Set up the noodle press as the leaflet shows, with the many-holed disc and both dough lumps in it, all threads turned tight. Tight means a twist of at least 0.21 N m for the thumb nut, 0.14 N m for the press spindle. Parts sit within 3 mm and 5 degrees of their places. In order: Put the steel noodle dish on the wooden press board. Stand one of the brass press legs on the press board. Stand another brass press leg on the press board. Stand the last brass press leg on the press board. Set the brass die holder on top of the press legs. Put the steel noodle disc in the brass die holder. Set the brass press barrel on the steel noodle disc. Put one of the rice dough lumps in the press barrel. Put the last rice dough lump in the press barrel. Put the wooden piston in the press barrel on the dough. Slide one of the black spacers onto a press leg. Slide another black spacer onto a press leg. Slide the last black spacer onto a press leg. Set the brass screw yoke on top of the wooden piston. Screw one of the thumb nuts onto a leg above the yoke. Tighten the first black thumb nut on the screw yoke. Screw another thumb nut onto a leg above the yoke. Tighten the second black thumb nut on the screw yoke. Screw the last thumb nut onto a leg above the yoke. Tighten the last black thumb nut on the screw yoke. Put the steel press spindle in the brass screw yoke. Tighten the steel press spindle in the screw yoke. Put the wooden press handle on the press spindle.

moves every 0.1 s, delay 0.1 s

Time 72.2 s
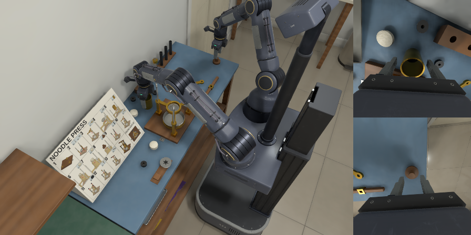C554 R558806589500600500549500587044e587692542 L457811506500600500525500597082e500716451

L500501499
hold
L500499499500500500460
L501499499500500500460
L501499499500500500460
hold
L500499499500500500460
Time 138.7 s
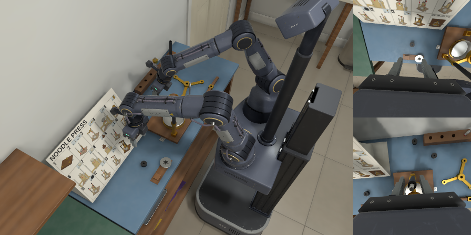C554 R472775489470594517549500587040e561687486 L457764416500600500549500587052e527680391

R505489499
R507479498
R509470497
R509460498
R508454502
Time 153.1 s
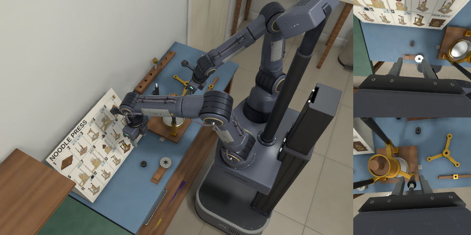C554 R511775489470594517548500588040e591675496 L457764416500600500549500587052e527680391

hold
R503494499 L501502500500497500500
R505488499 L501506500500495500500
R507478497 L502512500500490500500
R509469497 L502516500500486501500
R509458499499501499500 L502520500500483501500
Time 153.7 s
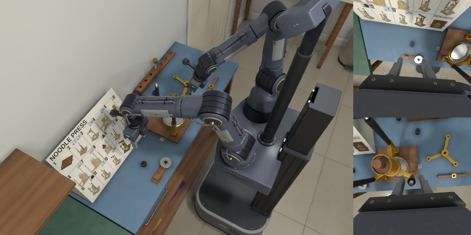C554 R512771489470594517548500588040e594674497 L457767416501600500543500590052e526680392

R507452503 L501522501500481500500
R503451511499502498500 L501524501500480500500
R501458520499503497522 L501524500500480500500
R499476530497504495500 L501524500500480500500
R499496537496505494500 L501524500500480500500
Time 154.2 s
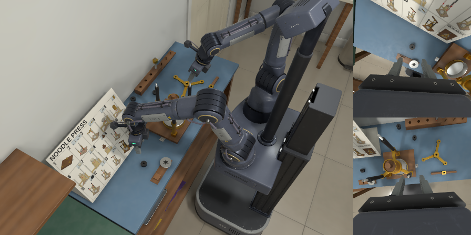C554 R515748492473595516551500586040e604674505 L457779416500600500511500599052e522682395

R498519540496506494500 L501524500500480501500
R498535539497506494500 L502523500500480501500
R499544535497505495500 L502523500500480500500
R499548534497505495500 L501524500500480500500
R500548531497504496500 L501524499500481500500
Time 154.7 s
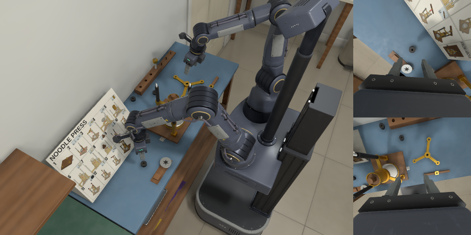C554 R513758511484598511559500581062e597675507 L457792416500600500475500597052e517684400

R500549531496504496500 L501524500500480500500
R500549532496505496500 L501523500500480500500
R499550533497505496500 L501523500500480501500
R498549532497504496500e458518511 L501522500500482501500
R499547530496504496500 L501519500500484500500
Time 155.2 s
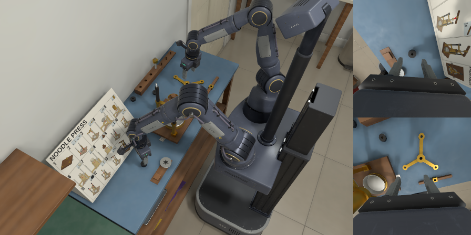C554 R512784528493600506565500576062e579680510 L457805416500600500443500582052e510688406

R499546527497504496500 L502514500500488500500
R500542523497504497500 L501508500500493500500
R500531516 L502503500500497500500
R501519510499501499500
R500508504
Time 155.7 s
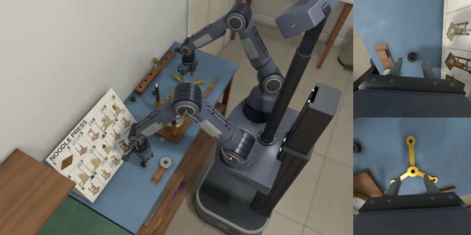C554 R512806541500600500570500572062e562691519 L457811416500600500429500570052e506691409

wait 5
R501499499
hold
hold
hold
R501504500
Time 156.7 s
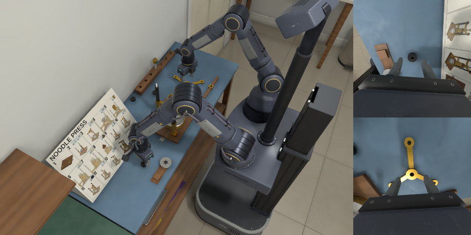C554 R512808541500600500570500572062e561692520 L457811416500600500429500570052e506691409

R500510500
R500517500500501500500
R500520500
R501517500
R501509500
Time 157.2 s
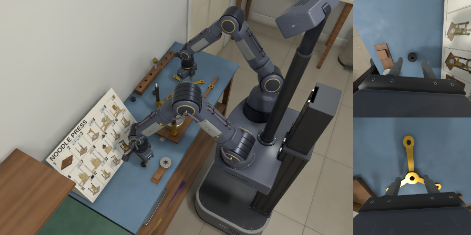C554 R511816541500600500570500571062e557696521 L457811416500600500429500570052e506691409

hold
hold
R501500500500500501460
R501500500500500501460
R501500500500500500460
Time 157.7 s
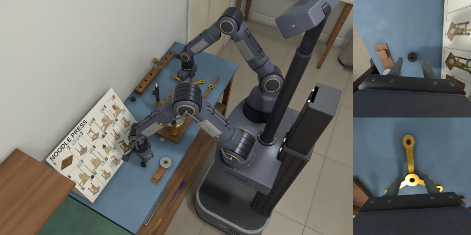C554 R511817542500600500570500571062e556697521 L457811416500600500429500570052e506691409

R501499500
R501499500500500500460
R501499500500500500460
R501499500500500500490
R501499500500500500490
R501499500500500500490
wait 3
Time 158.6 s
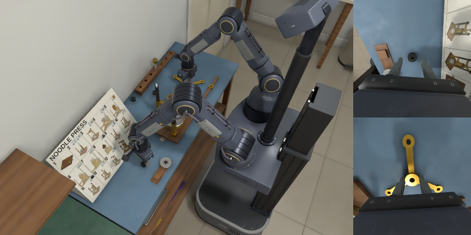C554 R511817542500600500570500571038e556697521 L457811416500600500429500570052e506691409

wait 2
R501495500
R501490499
R499479495
R498470490500499501500
R496459483500498501500
R495454478500497500500
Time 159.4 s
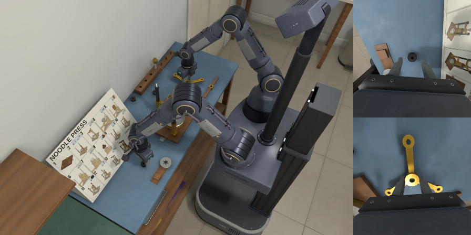C554 R511810540500600500570500571038e559693519 L457811416500600500429500570052e506691409

R492450472500496500500
R492451471500496500500
R492450470500496500500
R493451470500497500500
R492451469500497500500
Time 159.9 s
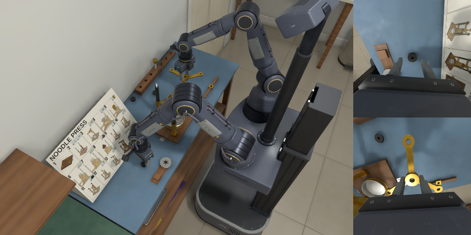C554 R507787526500600500565500576038e570684511 L457811416500600500429500570052e506691409

R492451469500496500500
R492453468500496500500
R492456466499496500500
R490461461499495500500
R489468457500495501500
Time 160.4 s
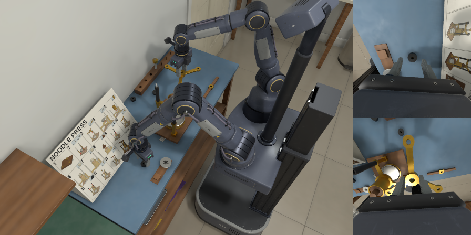C554 R502763510500600500560500580038e577680504 L457811416500600500429500570052e506691409

R488475453500495501500
R487479451500494500500
R488486454500494500500
R489492457500495500500
R493497470500497500500e490505483 L501499500
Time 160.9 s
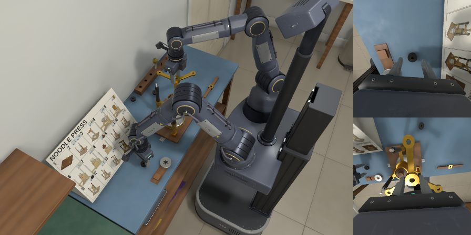C554 R496751486500600500552500585038e573680496 L457811416500600500429500570052e506691409

R496499481499498500500e493504488
R499500492
R501499499500499501500
hold
R502498501
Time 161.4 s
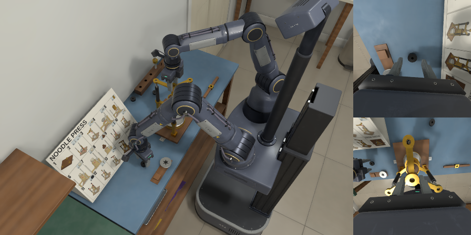C554 R493751477500600500549500587038e570682491 L457811416500600500429500570052e506691409

hold
R501501500
R501503501
R502506501
R502508501
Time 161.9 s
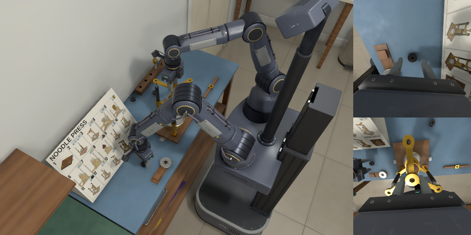C554 R493752477500600500549500587038e570682490 L457811416500600500429500570052e506691409

R502509501
R502508501
R501506500
R502503500
hold
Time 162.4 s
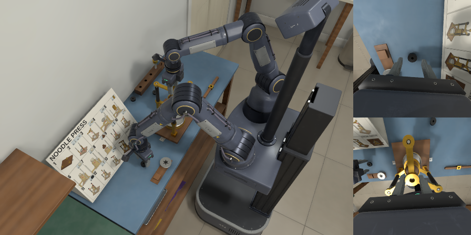C554 R493757477500600500549500587038e569682490 L457811416500600500429500570052e506691409

R502498501500500500500
hold
hold
R501500500 L501504500
R501502500 L501509500
R501505500 L501515500
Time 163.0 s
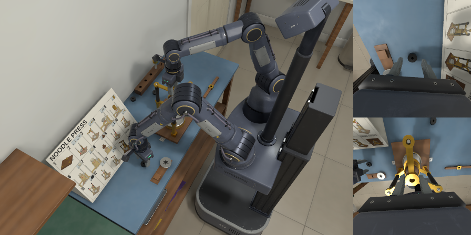C554 R493758477500600500549500587038e569682490 L457812416500600500429500570052e506691409

R502506501 L501517501500500501500
R502505501 L501514501
R502503500 L501507501
L501502500
hold
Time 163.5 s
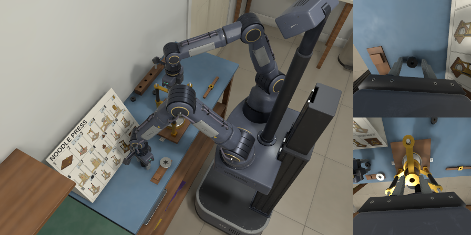C554 R493761477500600500549500587038e568683490 L457819416500600500429500570052e501695411

hold
L501499500500499500460
L501499500500499500460
L501499500500500500460
hold
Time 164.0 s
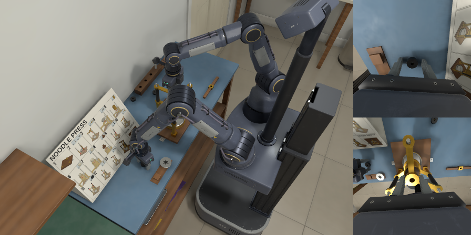C554 R493761477500600500549500587038e568683490 L457819415500600500428500569052e501695411

hold
L501499501500500500460
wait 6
R501500501500500500518
hold
hold
